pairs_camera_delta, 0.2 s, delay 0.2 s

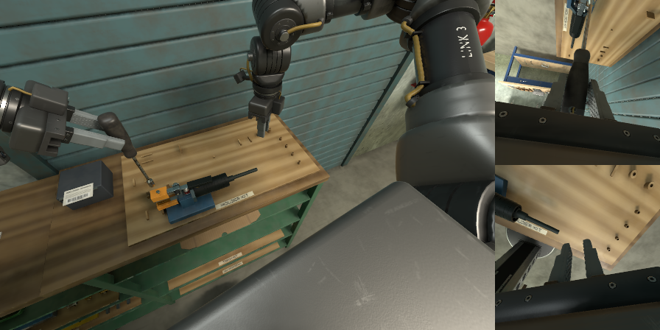R 46 -102 588, 0 62 79, 43 -71 56, 19. L -247 -54 375, 63 18 76, -42 -74 52, 33. Base. Head -30 52. Camera 591, 0 -62 -79

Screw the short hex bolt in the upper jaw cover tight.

R: position x=+0 y=+0 z=+1 | L: position x=+3 y=+12 z=+11 rotation rx=-2.3 ry=-0.2 rz=-3.1 grip=-32 | base forward=+0 left=+0 turn_left=+0.0
